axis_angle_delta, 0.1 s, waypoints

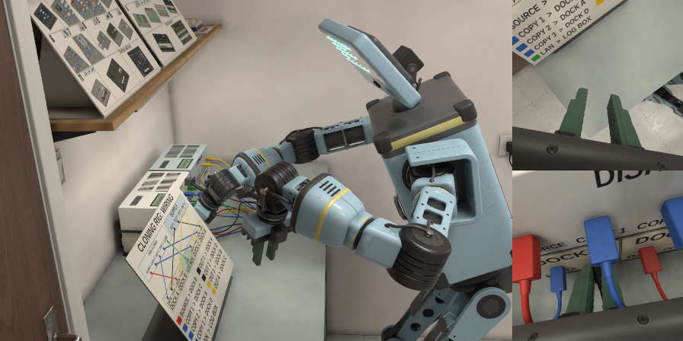R 738 -47 52, 68 -3 -73, -4 -100 0, 10. L 435 405 224, 19 -22 -96, -75 -66 0, 26. Base. Camera 290 1566 900, 12 -92 -37, -99 -11 -5

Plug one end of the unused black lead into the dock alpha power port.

right position: 0.2 -0.1 0.0; rotation: -0.49 -0.86 -0.12 0.7; gripper: 0.0
left position: 0.2 -0.1 -0.1; rotation: -0.21 0.08 -0.98 0.8
base: 0.0 0.1 0.0
